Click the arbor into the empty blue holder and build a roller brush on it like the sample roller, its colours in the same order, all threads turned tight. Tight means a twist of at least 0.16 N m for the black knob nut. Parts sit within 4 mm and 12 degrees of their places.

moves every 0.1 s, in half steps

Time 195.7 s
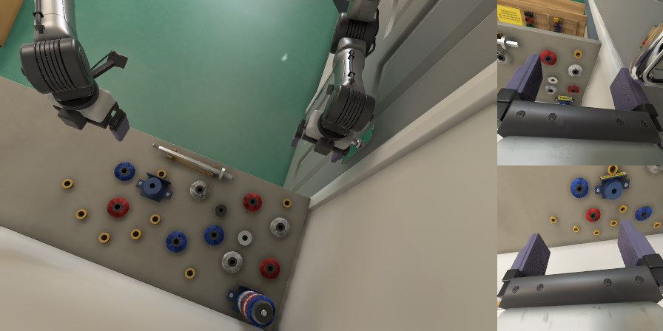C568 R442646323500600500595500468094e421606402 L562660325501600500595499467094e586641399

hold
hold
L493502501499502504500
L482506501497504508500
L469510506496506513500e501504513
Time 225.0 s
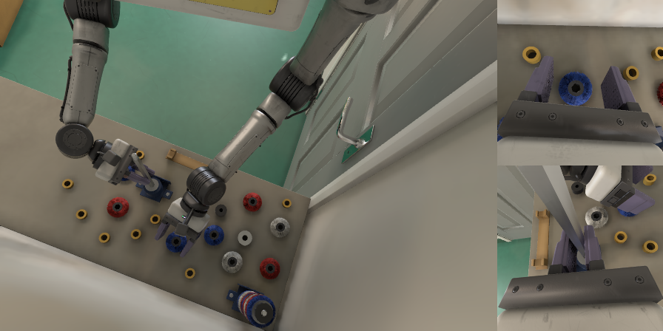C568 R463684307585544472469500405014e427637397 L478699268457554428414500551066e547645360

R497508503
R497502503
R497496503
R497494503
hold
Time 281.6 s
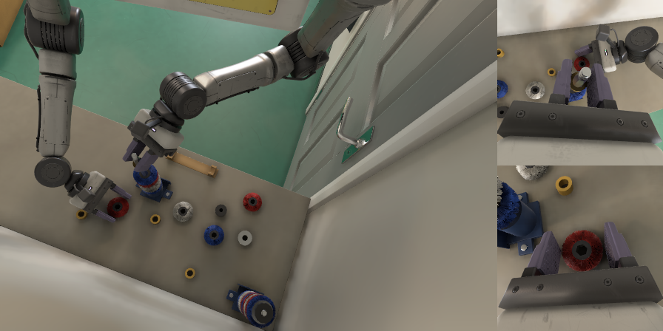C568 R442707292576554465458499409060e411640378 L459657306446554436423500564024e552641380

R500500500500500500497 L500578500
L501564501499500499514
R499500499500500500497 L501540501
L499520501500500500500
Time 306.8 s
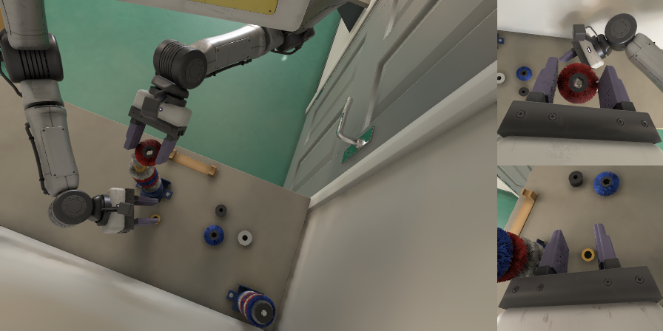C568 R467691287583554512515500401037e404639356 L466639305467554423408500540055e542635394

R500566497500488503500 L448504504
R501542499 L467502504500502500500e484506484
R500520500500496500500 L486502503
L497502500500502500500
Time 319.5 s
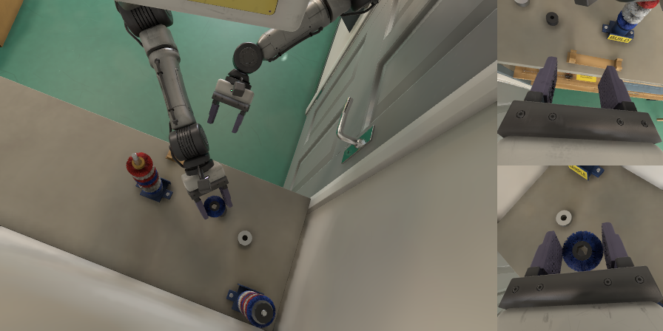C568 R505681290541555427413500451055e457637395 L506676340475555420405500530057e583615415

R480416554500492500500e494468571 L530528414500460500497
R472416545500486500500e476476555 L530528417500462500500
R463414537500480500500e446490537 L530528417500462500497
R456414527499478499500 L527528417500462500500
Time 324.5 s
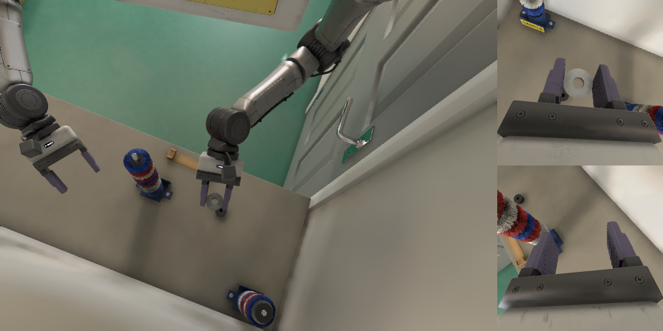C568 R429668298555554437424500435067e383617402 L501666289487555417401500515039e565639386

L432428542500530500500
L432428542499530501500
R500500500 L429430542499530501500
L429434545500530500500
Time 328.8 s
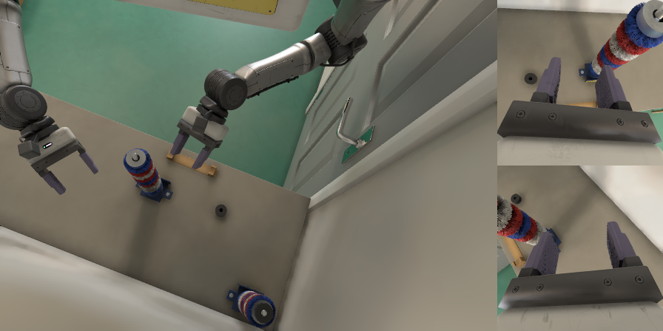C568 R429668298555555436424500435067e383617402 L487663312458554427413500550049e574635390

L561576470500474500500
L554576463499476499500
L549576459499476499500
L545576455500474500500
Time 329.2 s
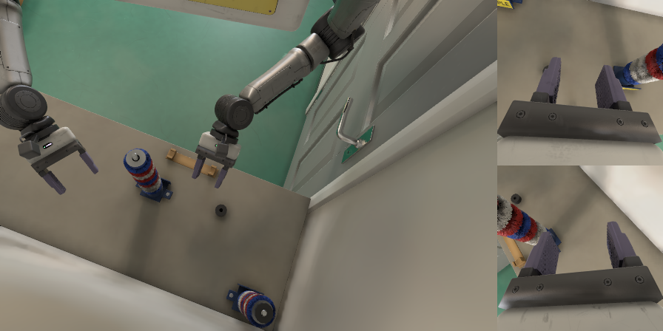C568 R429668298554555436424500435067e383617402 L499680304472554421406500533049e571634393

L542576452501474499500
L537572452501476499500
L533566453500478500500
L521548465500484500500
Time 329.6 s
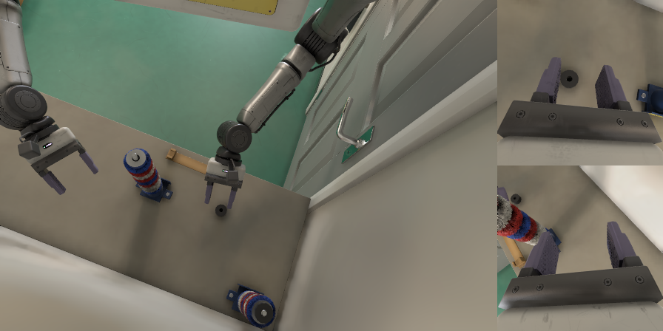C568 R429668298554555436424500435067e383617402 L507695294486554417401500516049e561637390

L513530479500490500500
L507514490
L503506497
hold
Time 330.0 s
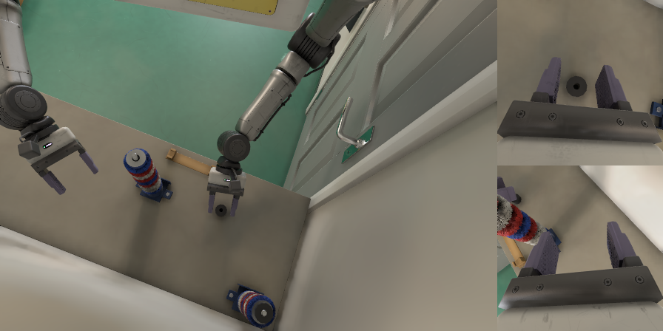C568 R429668298554555436424500435067e383617402 L509699291490554417401500512049e558638388

hold
L499504501
L499510501
L499520501
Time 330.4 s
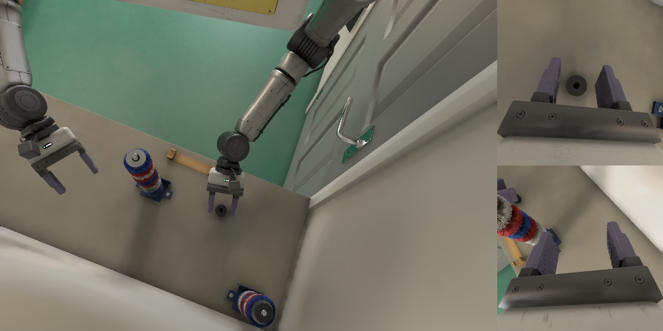C568 R429668298554555436424500435067e383617402 L508700291490554417401500512049e557638388

L499528501501500499497
L500528500e497506486
L500524500
L500518500500500500497
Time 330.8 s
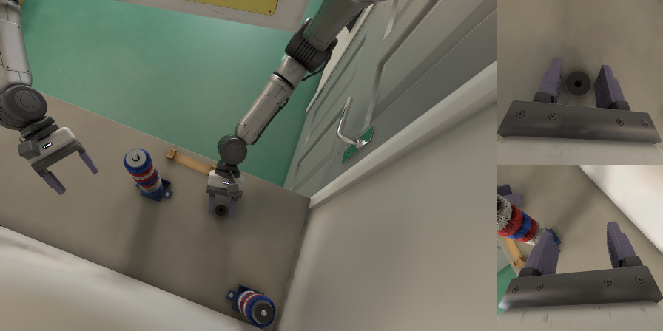C568 R429668298554555436424500435067e383617402 L508706291490555417401500512046e556639385

L499510501
L500504500500500500497
hold
L500500500500500500497
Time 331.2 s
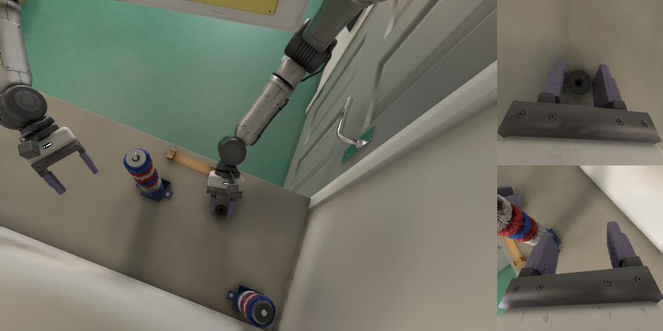C568 R429668298555555436424500435067e383617402 L508707291490555417401500512037e556640385

hold
L500500500500500500497
hold
L500500500500500500497
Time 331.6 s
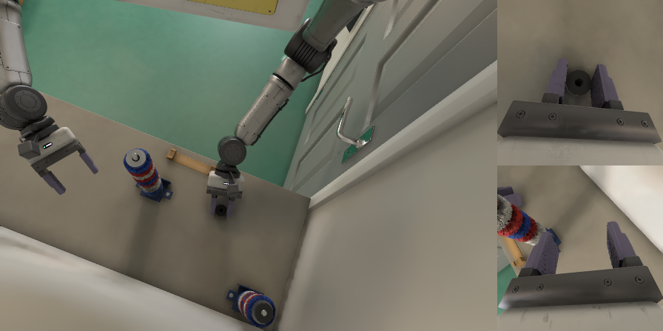C568 R429668298554555436424500435067e383617402 L508707291490555417401500512034e556640385

hold
L499500501500500500497
hold
hold
L500492500
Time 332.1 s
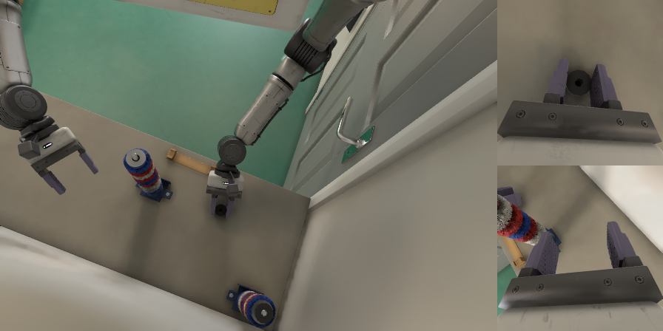C568 R429668298554555436424500435067e383617402 L508707291490555417401500512032e556640385

L499482501
L494464503500502500500
L487446507500506500500
L475430511500510500500
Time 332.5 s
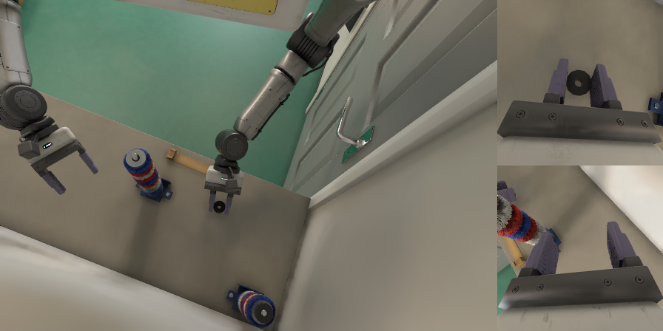C568 R429668298555555436424500435067e383617402 L506698292488555417401500515032e557638388

L463420517500512500500
L455416520500516500500e528494508
R500500500 L453414518500516500500e530496501
L456414518500516500500
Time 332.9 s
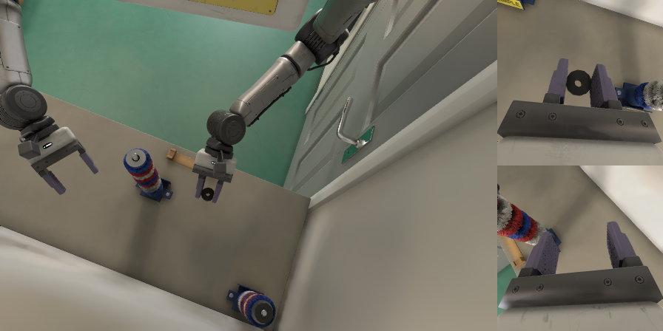C568 R429668298555555436424500435067e383617402 L498683296480555419403500524032e562637390

L453414518499518501500
L452414520499518501500
L453414521500518500500
L453414521500516500500
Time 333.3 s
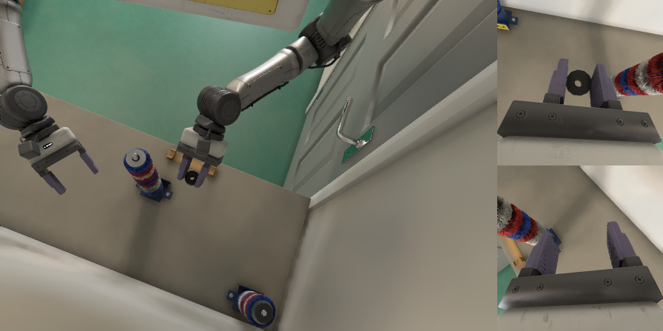C568 R429668298555555436424500435067e383617402 L488664301470555422407500536032e565637389

L453414518500516500500
L453414518499516501500
L453418521499518501500
L449430523500518500500
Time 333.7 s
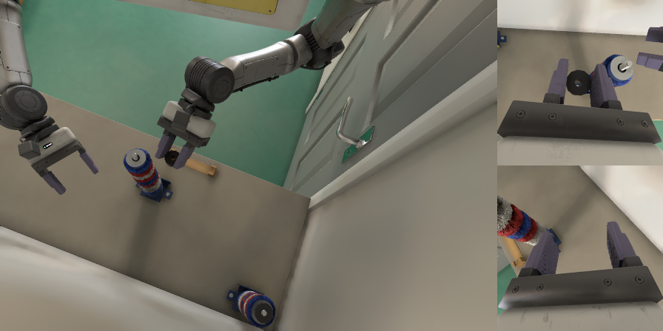C568 R429668298554555436424500435067e383617402 L477644306459554427413500549032e561638387

L446446523500518500500
L443470525500516500500
L446490525501514501500
L458502520500510500500
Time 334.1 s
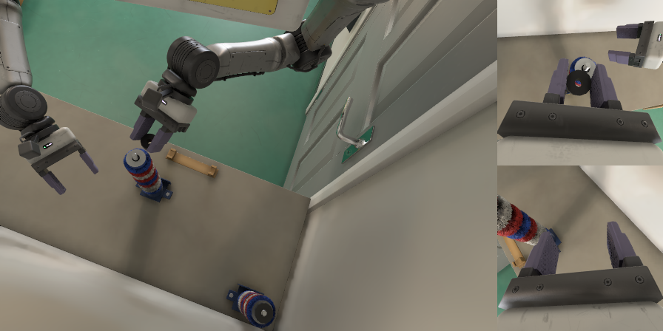C568 R429668298554555436424500435067e383617402 L467639310452555431418500557032e554640385

L472502511500508500500
L486502506
hold
hold
hold
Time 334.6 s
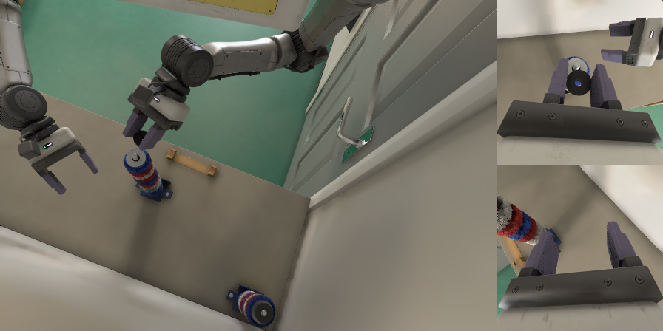C568 R429668298554555436424500435067e383617402 L463639312450555433420500560032e552640384

hold
hold
L503500500
hold
L501500499
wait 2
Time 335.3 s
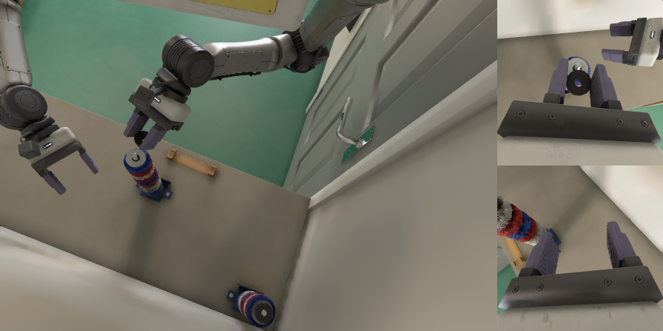C568 R429668298554555436424500435067e383617402 L464639312450555433420500560032e552640384

L497500497
L494500492
L487502482
L482502476
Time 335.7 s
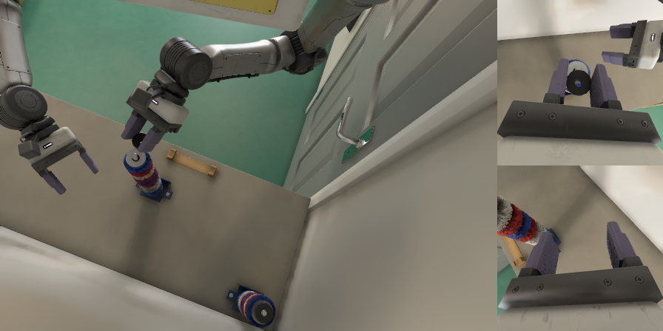C568 R429668298554555436424500435067e383617402 L462639310450555433420500560032e551640382

L482502476
L486502480
L492504489
L496504496
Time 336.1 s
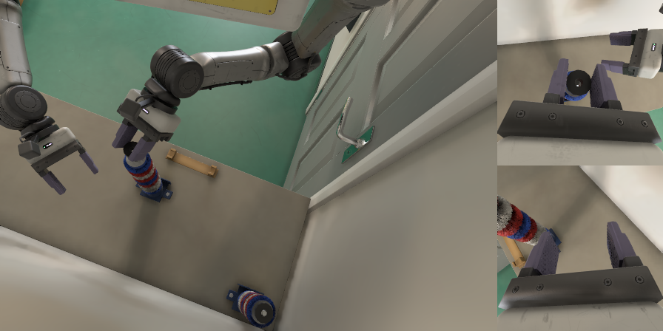C568 R429668298554555436424500435067e383617402 L459640306450555433420500560032e547641379

L500506500
L500506500499500501500
L500508500
L500510500
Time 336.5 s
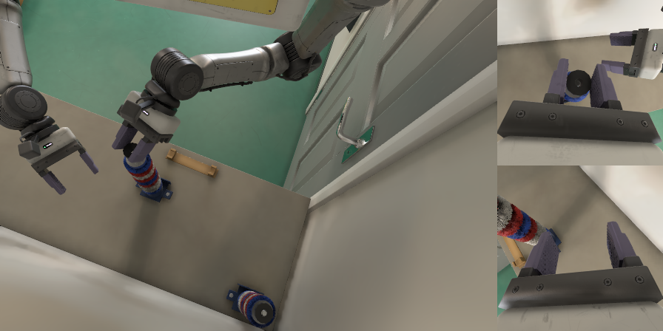C568 R429668298554555436424500435067e383617402 L459641306450554433420500560032e548641379

L501514501
L501516501501500499511
L500520500
L500514500
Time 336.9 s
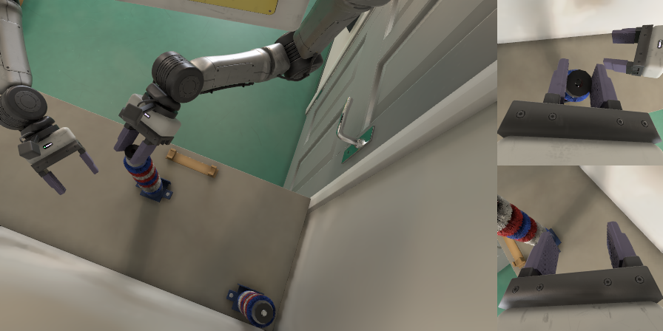C568 R429668298554555436424500435067e383617402 L459644306450555433420500560031e548641379

hold
L501502501
hold
hold
hold
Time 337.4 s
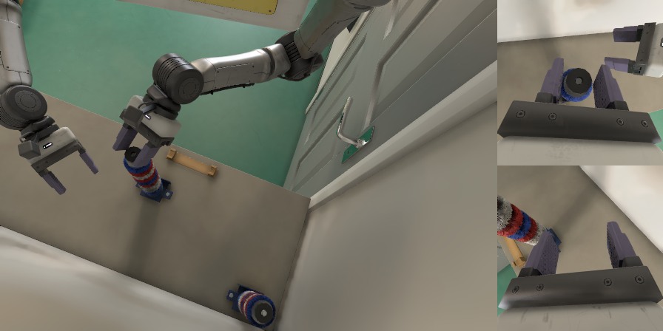C568 R429668298554555436424500435067e383617402 L459645306450555433420500560043e549641379

hold
R504502513 L506496508
R510506530 L513494518
R518510555 L523490534
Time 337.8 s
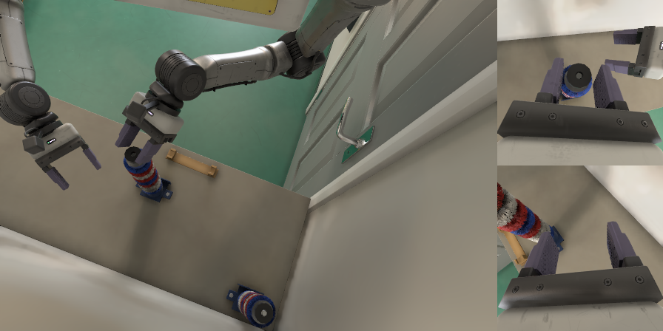C568 R430669302554555436424500435067e383616404 L461644308450555433420500560043e550641380

R523512568e504470547 L530486541
R520510562e501472538 L527488535
R513506541e500480525 L518492524
R506502517e501490513 L508496511
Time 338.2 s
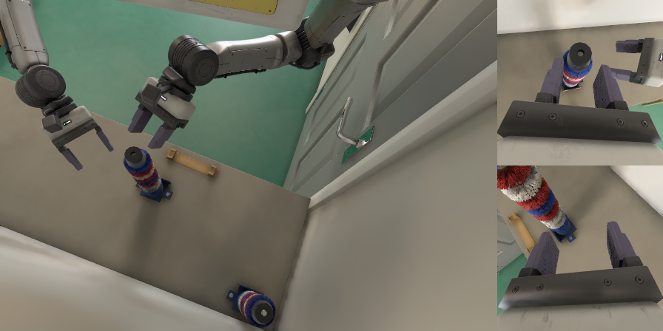C568 R434671313554555436424500435067e384610412 L466642315450555433420500560043e556639387

Re500498503
hold
hold
L499498499
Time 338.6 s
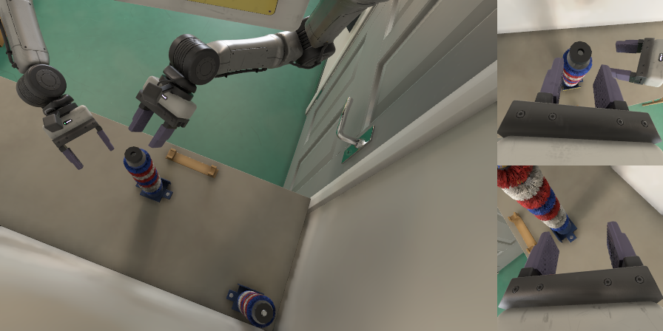C568 R434671313554555436424500435067e384610412 L466641315450555433420500560043e556639387

R500494500e500492500 L500492500e500492500
R500482500e500480500 L500480500e501480501
R500466500e500466500 L500468500e501466501
R500456500e500458503 L500456500e500460500
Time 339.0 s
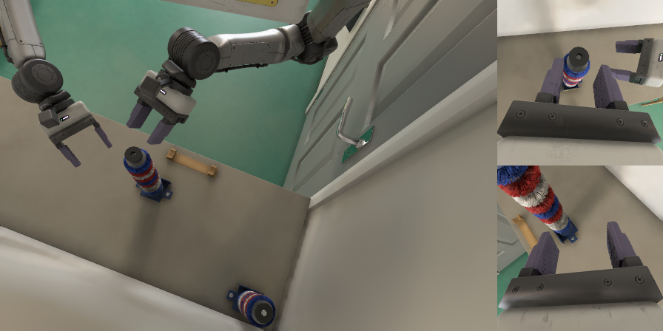C568 R434667313555555436424500435067e384606412 L466637315450555433420500560043e556635387

R500446500e503454506 L500446500e497458500
R500450500e501456504 L500450500e497458500
R500456500e501458501 L499456499e500458500
R500456500e500456500 L500458500e500456500
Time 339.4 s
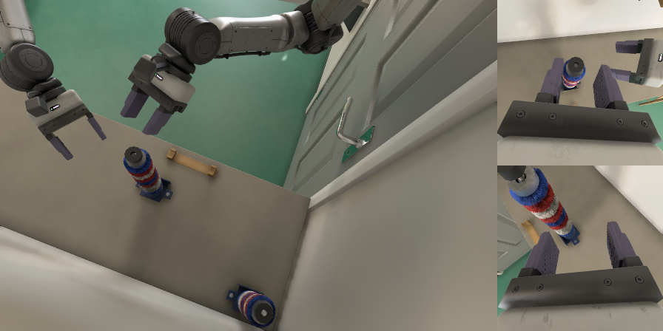C568 R434655313555555436424500435067e385597413 L466626315450555433420500560043e555626387

R500456500e500456500 L501456499e500456500
R500458500e499458499 L500458500e501456501
R500458500e500458500 L500458500e500458500
R500458500e500458500 L500460500e501458501
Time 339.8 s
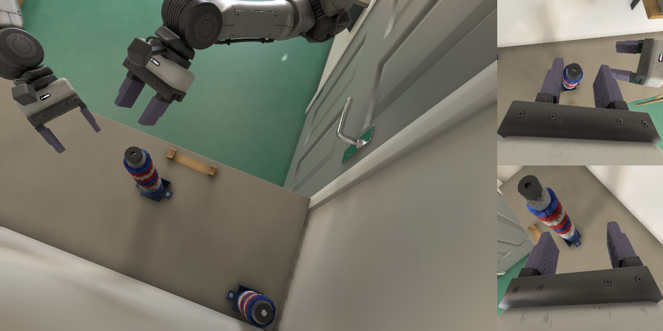C568 R434646313554555436424500435067e385588413 L466616315450555433420500560043e555617387

R500458500e500458500 L500458500e500458500
R501460499e499458499 L500460500e503458500
R501462499e500458497 L500460500e503458500
R500470500e497460494 L500470500e506458500
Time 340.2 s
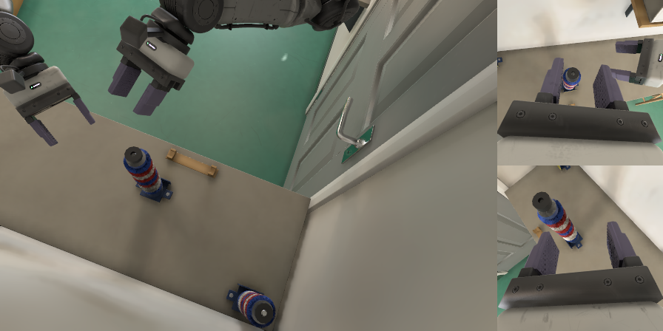C568 R434638313555555436424500435067e385579413 L466608315450555433420500560043e555608387

R500480500e499472496 L500482500e504470501
Re499488499 Le503488500
R500500500
hold
